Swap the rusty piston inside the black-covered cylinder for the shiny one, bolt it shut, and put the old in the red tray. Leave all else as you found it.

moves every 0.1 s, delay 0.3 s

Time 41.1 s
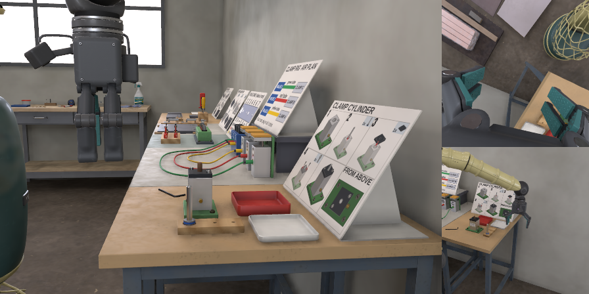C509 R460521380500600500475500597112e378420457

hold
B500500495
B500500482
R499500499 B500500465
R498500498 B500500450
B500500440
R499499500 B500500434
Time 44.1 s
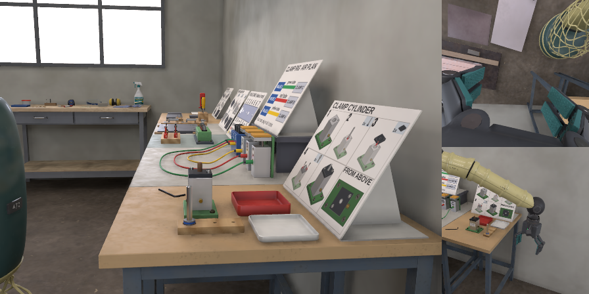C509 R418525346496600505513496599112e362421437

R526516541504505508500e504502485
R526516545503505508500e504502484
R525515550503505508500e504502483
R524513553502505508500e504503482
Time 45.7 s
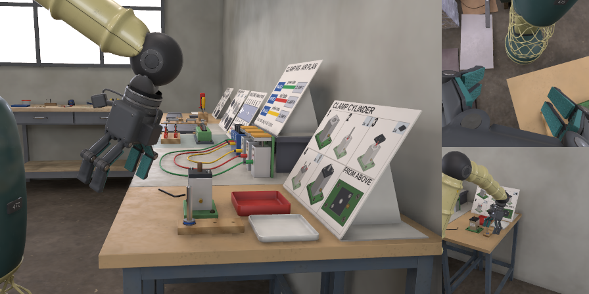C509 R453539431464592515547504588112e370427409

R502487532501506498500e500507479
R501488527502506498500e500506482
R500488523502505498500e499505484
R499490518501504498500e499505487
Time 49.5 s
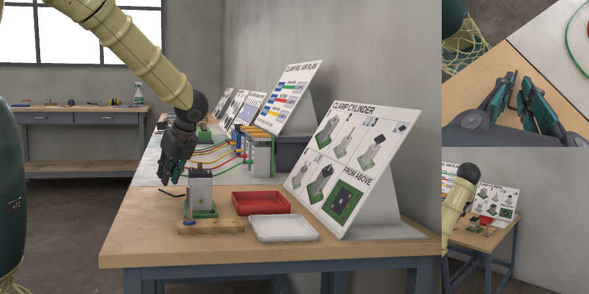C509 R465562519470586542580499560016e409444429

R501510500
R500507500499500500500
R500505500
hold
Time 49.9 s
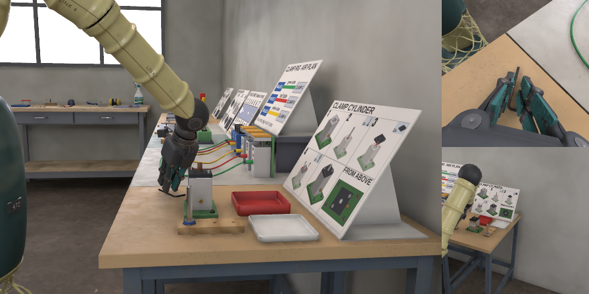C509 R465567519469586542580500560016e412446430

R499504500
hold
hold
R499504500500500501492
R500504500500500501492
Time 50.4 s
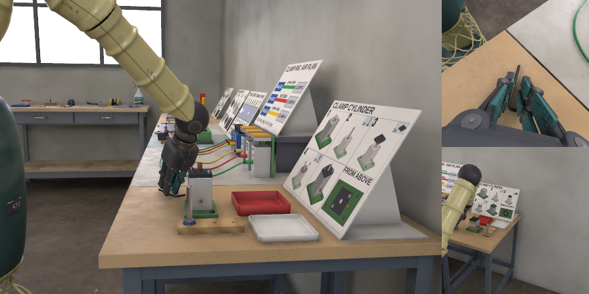C509 R465568519470586541580499560016e412446430

R499504500500500501488
hold
hold
hold
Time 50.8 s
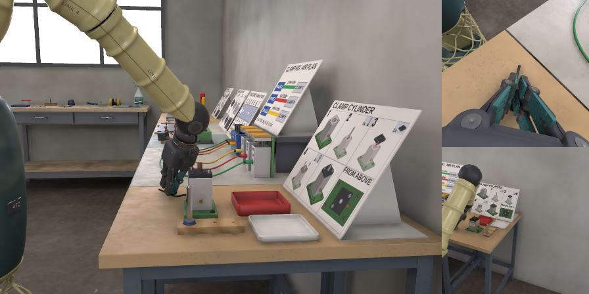C509 R465568519470586542580500559005e412446430

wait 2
R499499500
R499494500499499500500
R501484497498496498500
R503475493496491496500
R506470487493483492500
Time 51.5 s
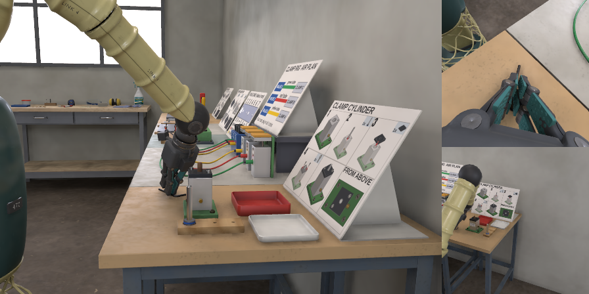C509 R465567518469586540580500561005e411445430

R509469480490475489500
R511467475489471486500
R512467472490468484500e475484502
R512467470491467482500e474485493
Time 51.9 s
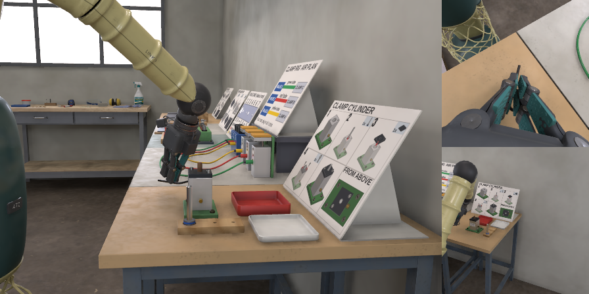C509 R468554511473594522559498581005e404439434

R513470468493467481500
R514473467496467480500
R515476466498467480500
R516480465501468480500
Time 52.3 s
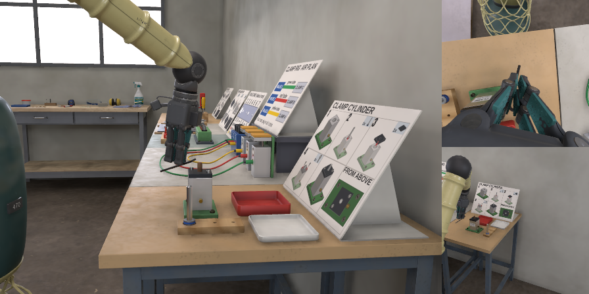C509 R473540498494600502514498599005e393433431

R517484465504468480500e483506437
R518489465506468481500e490517426
R519495466508468483500e496526422
R521504468511469484500e498530429
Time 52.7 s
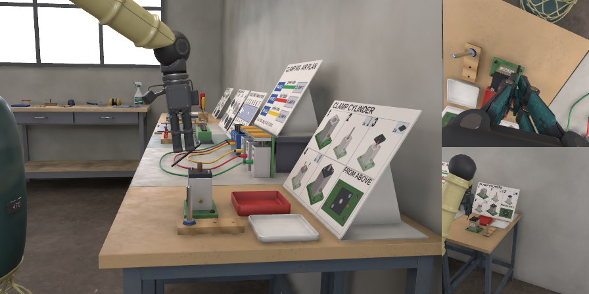C509 R479533485518598507471499596005e383432410

R522512469513469485500e500533436
R521516471513470488500e507542438
R521518473514472490500e515552438
R521520474515473491500e520561441
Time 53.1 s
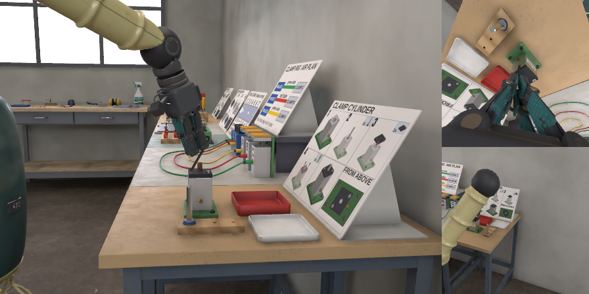C509 R489534469533587537426499567005e381444380

R521520475516473493500e523566448
R522519476516473495500e527565459
R523519478517473496500e531560473
R522519479517474497500e533551487
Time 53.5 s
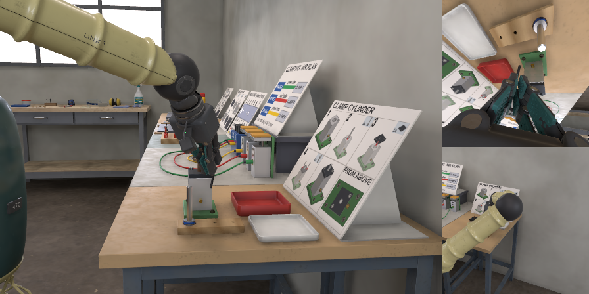C509 R497541459524575562407499537005e389469355

R518519483515477498500e532540498
R514517488512482499500e529532503
R508513494507489500500
R503509499503495500500
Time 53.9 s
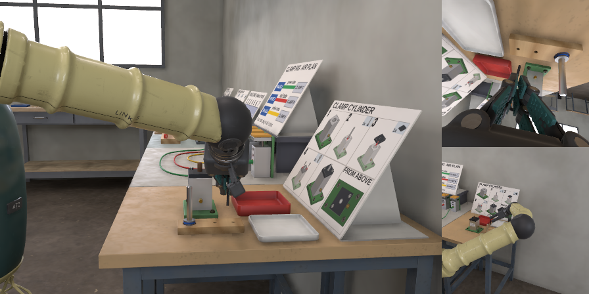C509 R507551449497555583400500496005e402490348

R500504501
hold
hold
hold
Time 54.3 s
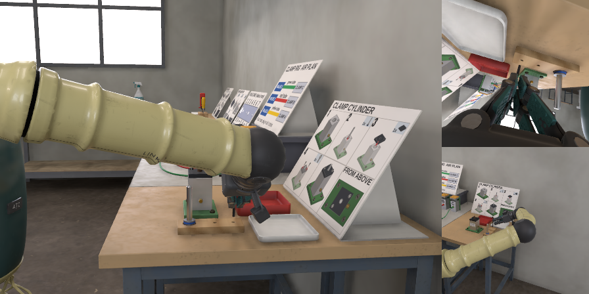C509 R508554447491551585401501489005e407497349

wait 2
R500501500
R499504499
R499506499
R500507499
R500508500
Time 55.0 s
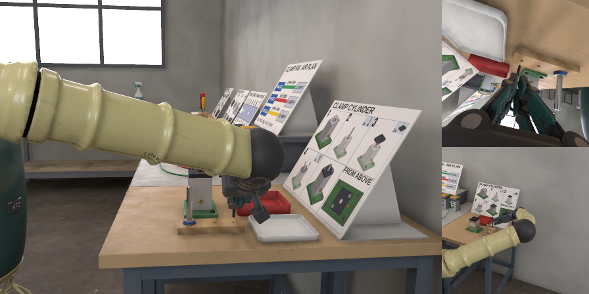C509 R508555447491552585401500489005e408497349

R500508500
R499506500
R499504500
R500502501
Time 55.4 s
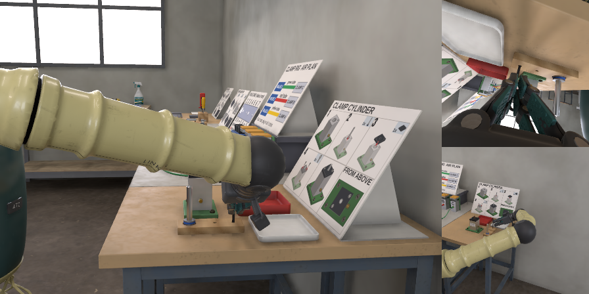C509 R508558447491552585401500489005e408499348

hold
hold
R500501500500500500528
hold
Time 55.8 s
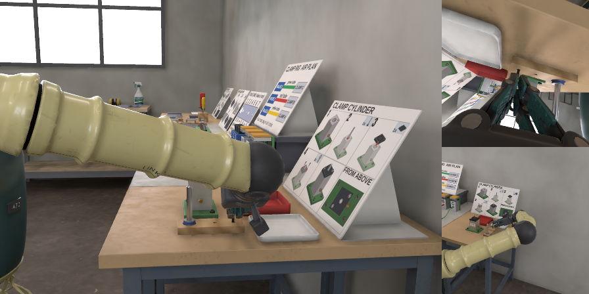C509 R508559447491551585401500489005e408499348

R500501501
hold
hold
hold
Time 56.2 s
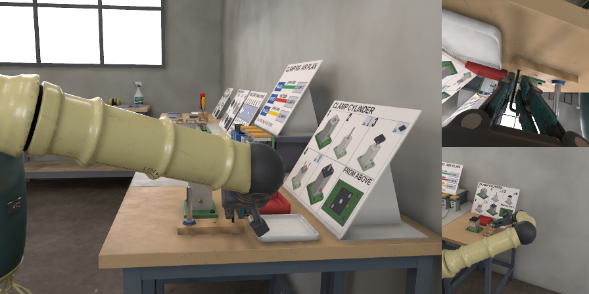C509 R508560447491551585401500489034e408499348

R500499498
R500499494
R501497489
R502495484
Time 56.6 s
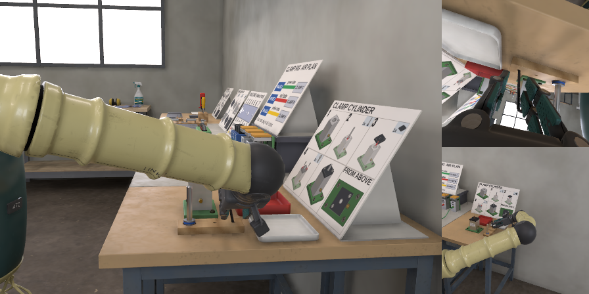C509 R508559446491551585401500489034e408499348

R502489483
R501481488
R500474495497497500500
R499470501494491499500
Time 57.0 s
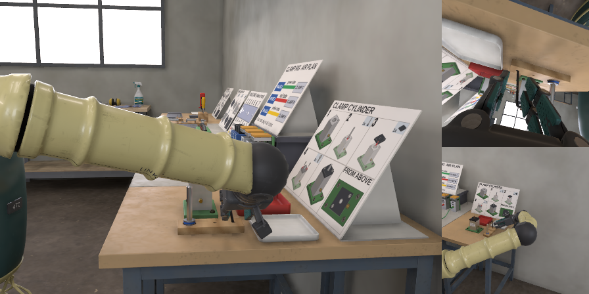C509 R509557440491551585401500489034e406499346

R498470506490484497500
R497473509485477495500
R496478511482471493506
R496483511482469491500
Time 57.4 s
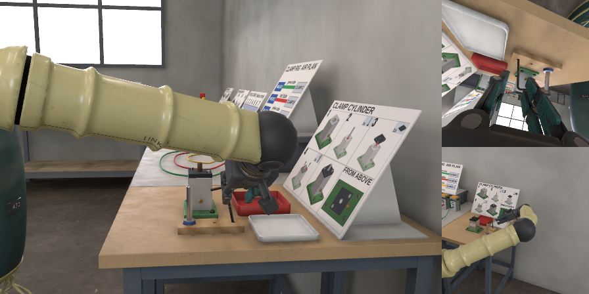C509 R509545439482558579403501477034e408492352

R496489511483468489500
R496495510483467486500
R497500511485468484500
R497501511487468483500
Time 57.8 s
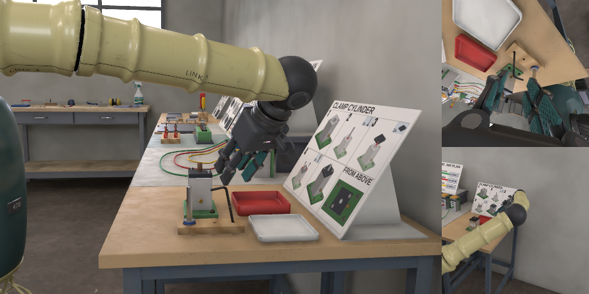C509 R507538444462582544426502433040e417481370

R497502510489468482500
R498503510492468481500
R498502511495469480500
R498502510497471480500
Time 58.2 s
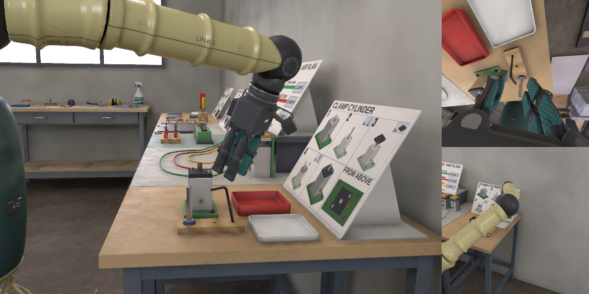C509 R506538447470594515460502408040e419473380

R498501508498476484500
R499501506499483489500
R500501504500490493500e495502491
hold
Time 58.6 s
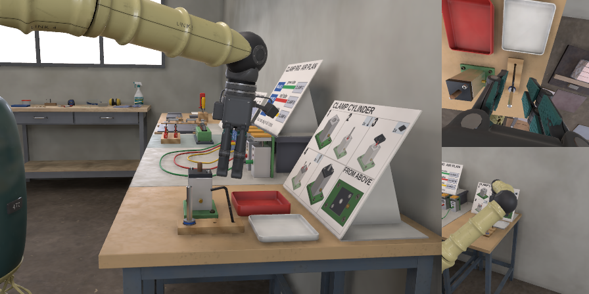C509 R505539452496600500505500400040e414468379

hold
hold
hold
hold
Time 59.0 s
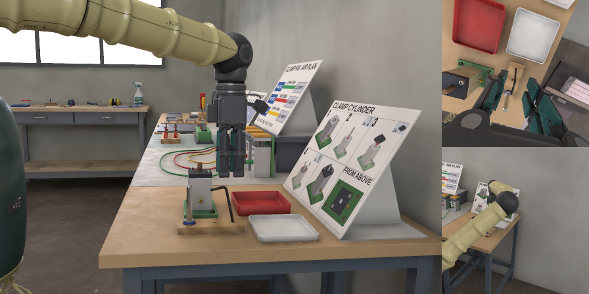C509 R505540452501600500511500401040e412469377

R498502500501500498486
R495504500501500495500
R491507498502500492500
R489511498503500489500
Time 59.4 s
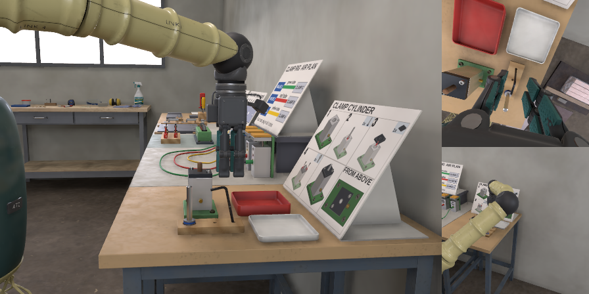C509 R505540453502600501511501401040e412469376

R489513498503500489500
R491512499502500491500
R495512500501500494500
R499510500
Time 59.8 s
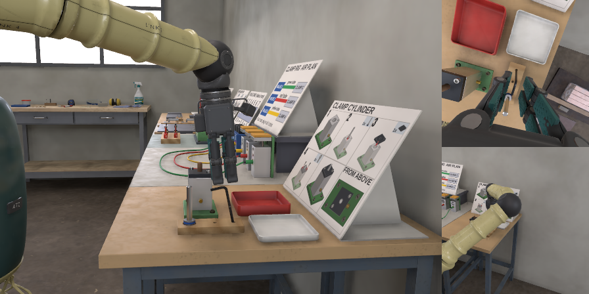C509 R500545452518598504511502401026e405469369

R500507500500500499500
R501504501
R500502501
hold
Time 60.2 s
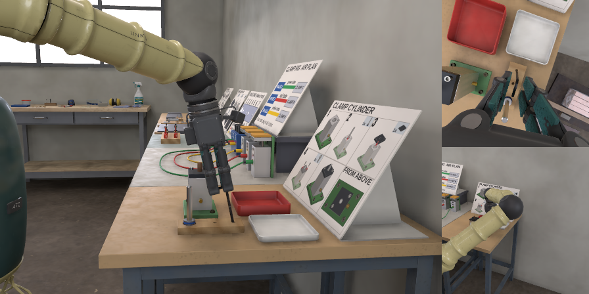C509 R500549452522597505511502401026e403469366

R500500500500500500474
hold
hold
hold
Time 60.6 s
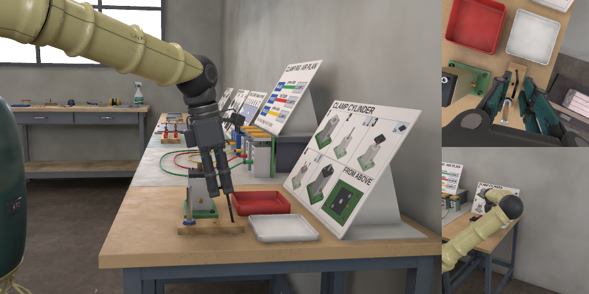C509 R500549452522597505511502401022e403469366

hold
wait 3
R499497500
R498493501
R496487504500502501500
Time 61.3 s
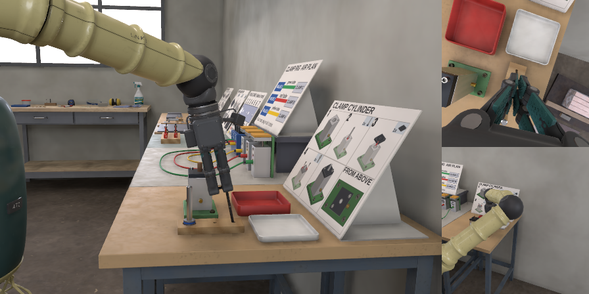C509 R500549452522597505511502401004e403469366

R494480509500506502500e498491508
R492473520500512504500e501483521
R491469530499519506500e504475535
R489466539499525508500e505471544
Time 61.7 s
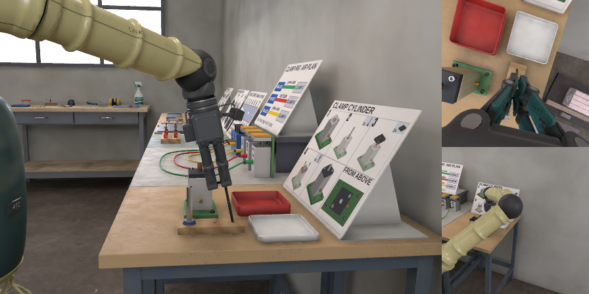C509 R498544453521598504507503400004e402467368

R488465542500528509500
R488467541501528509500
R490470537502527508500
R492479528502521506500
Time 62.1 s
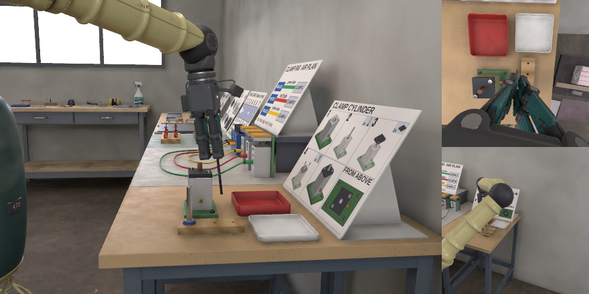C509 R493528471509600498467501405004e404455385

R494487518502514504500
R498495508501507502500
hold
R500500501
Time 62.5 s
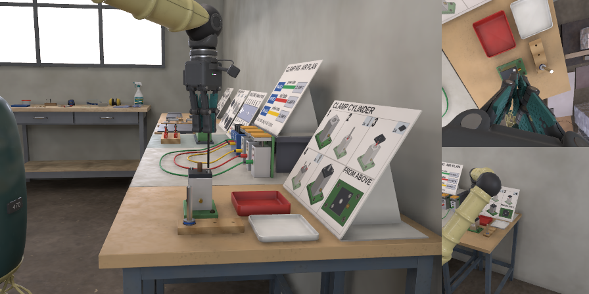C509 R490520482500600500443500418004e404448399

hold
hold
hold
hold
R503501499500510500500
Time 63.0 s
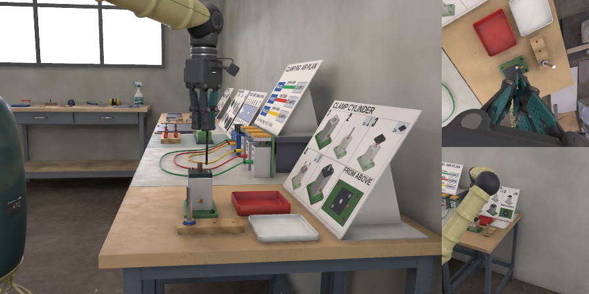C509 R490520482500600500442500418004e404448399

R505502499500519500500
R504503501500520500500
R502504501500518499500e498496506
R501504500500511499500e499499502
R501504500
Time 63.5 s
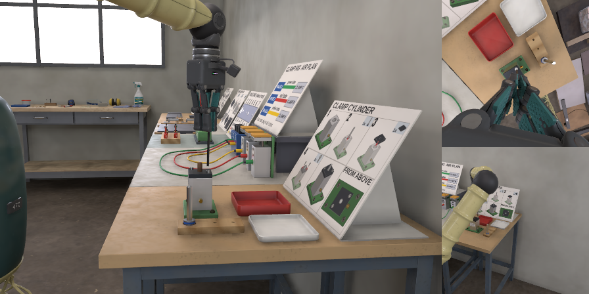C509 R492521482499600500426500432004e403446403

R500504501
R500504501
R500504500
R500504500
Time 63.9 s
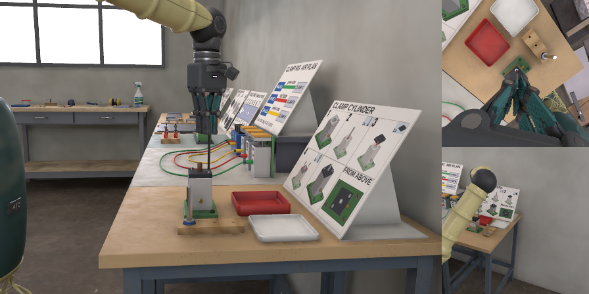C509 R492523482500600500420500440004e403446403

R500503500
hold
hold
R499501499500491500500
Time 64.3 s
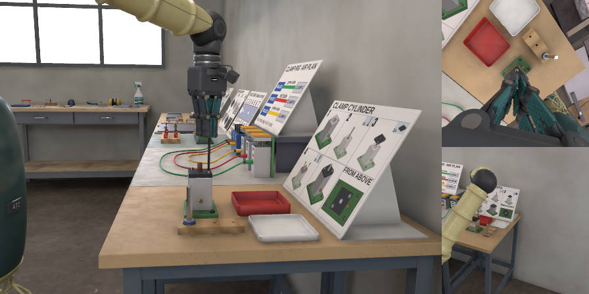C509 R492524482500600500420500440004e404446403

R498501499500481500500
R498501498500471501500
R498501497500462501500
R498501497501456501500
R499501496501453501500
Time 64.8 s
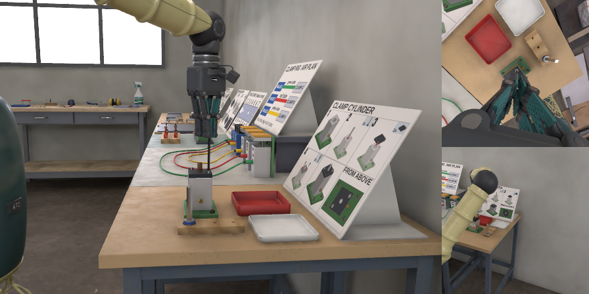C509 R491524481500600500438500422004e405449399

R500502496501452501500e516525478
R500502496501452501500e516525480
R501502496500456500500e513522484
R501502497500461500500
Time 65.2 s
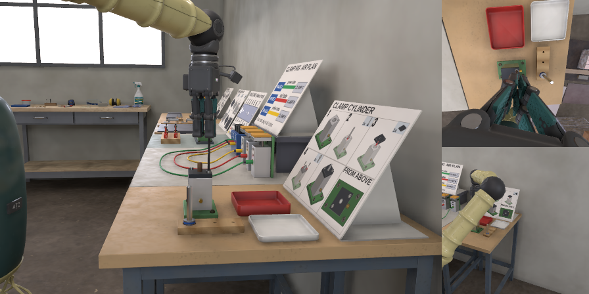C509 R491524480500600500492500400004e411458391

R501502498500470500500
R501501499500480501500
R501499500500492501500
R500495501500502500500
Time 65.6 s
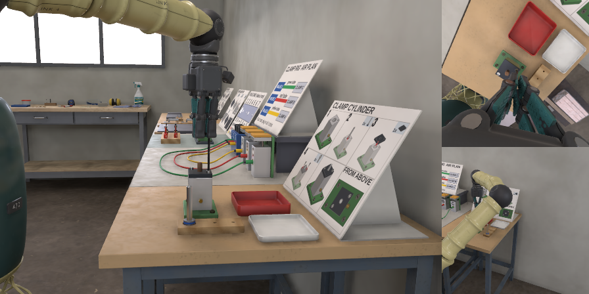C509 R491524478500600500555500416004e415465385

R499490501
R499487501
R500492501
hold
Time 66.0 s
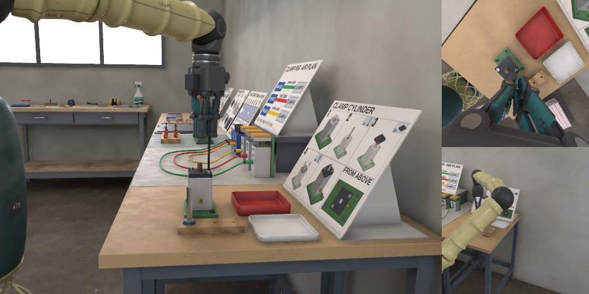C509 R491522478500600500558500419004e415465385

hold
hold
R499500501500511500500
R499500502500523500500
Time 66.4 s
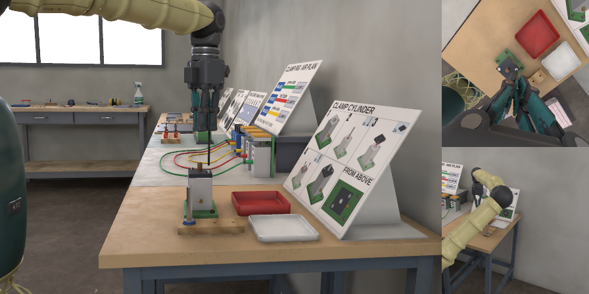C509 R491520478500600500558500419004e414464386

R499499503500535500500e492487509
R499499504500545500500
R500500505499553500500
R500499506499556499500e485475522
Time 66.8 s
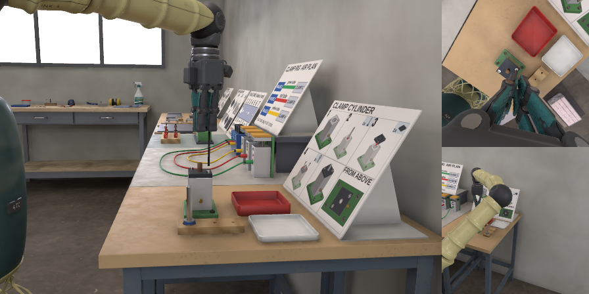C509 R491520479500600500530500405004e412461388

R501498506499558499500
R503499504500558499500
R504499503500558499500
R504499503499558500500
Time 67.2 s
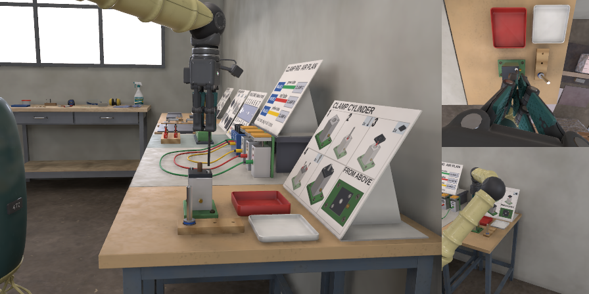C509 R491520481500600500460500408004e406450397

R505499502499558500500e484479533
R505500501499558499500e484481533
R505499499500558499500e483482536
R504498498500558499500e482483539
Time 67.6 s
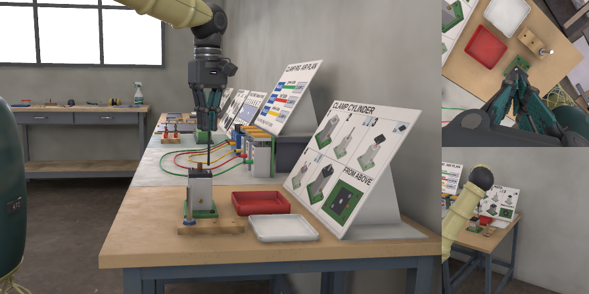C509 R493520482499600500402499483004e399440411

R504499498499558500500e483485541
R504500497499558500500
R503499496499557500500
R501499495499557499500
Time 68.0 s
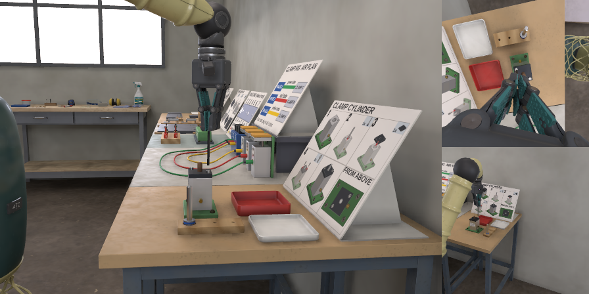C509 R495520481500600500424500565004e392433428

R500499495499558499500
R499499495499558500500
R498500495500558500500
R498500496500557500500
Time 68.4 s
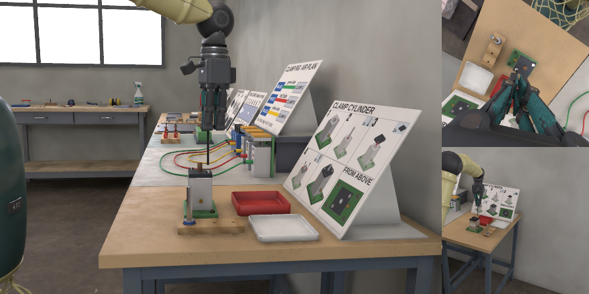C509 R496520480500600500490500599004e385429448

R497499497499552500500
R496499498499547500500e492504532
R496500498499545500500e494501513
R496499498500544500500e496498501
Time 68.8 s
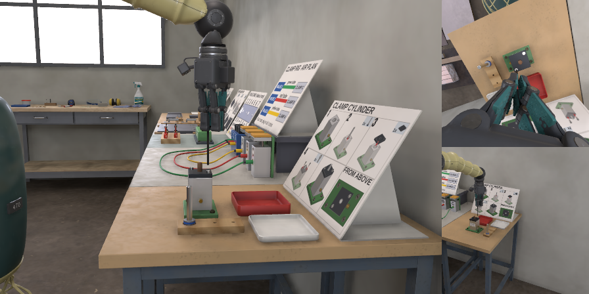C509 R495520478500600501569500573004e380430468

R496500499500544500500e497498497
R496500501500544500500e497498498
R496500501500545500500e496499503
R496500501500544500500e496499504
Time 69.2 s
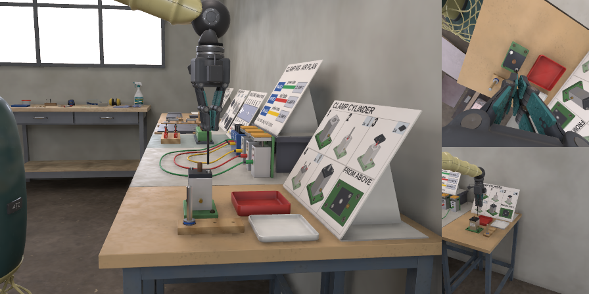C509 R494520477500600500599500513004e378429471

R496500503500544500500e498498495
R497500503500542500500e499497487
R498499501500533500500e499498492
R499499501500522500500
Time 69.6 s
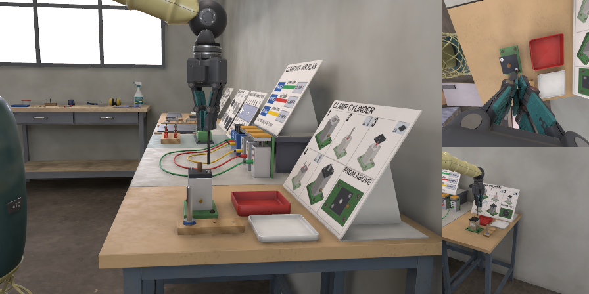C509 R492520478500600500581500442004e376429471

R499500502500510500500
hold
R500500499500501500500
hold
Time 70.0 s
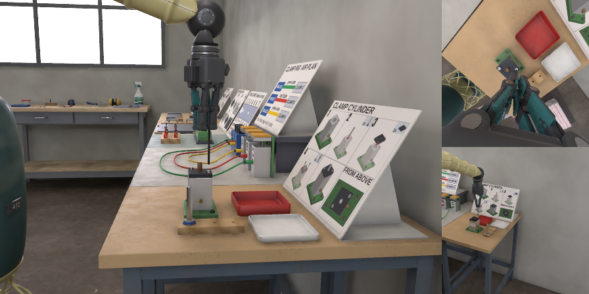C509 R491520478500600500556500417004e376429471

hold
hold
hold
R500503500
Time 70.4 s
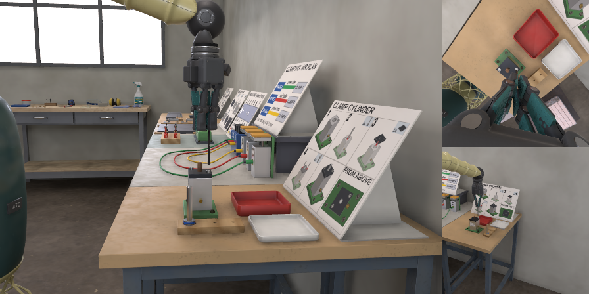C509 R491520478500600500555500417004e376429471

R499507500e502500497
R499507500
R500505500
R500504500
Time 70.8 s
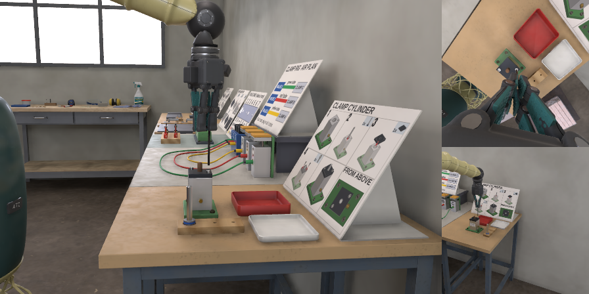C509 R491522478500600500555500417004e376429471

R500504500
R500504500
R500504500
R500503501
